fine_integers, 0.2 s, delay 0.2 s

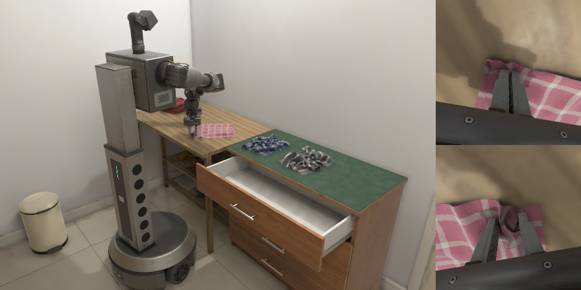R 424 22 797, 0 -1 -100, -69 73 -1, 28. L 564 151 800, 0 0 -100, 68 -73 0, 2. Base. Camera -1018 -1521 1670, 67 61 -41, 67 -74 -2
42426,2150,79650,11623,-29182,133,2803,56369,15145,79957,29215,11536,70,224,0,0,0

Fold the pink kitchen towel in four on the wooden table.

41389,3070,79595,11648,-29249,449,4641,56408,15173,79897,29211,11533,69,300,-2,0,1
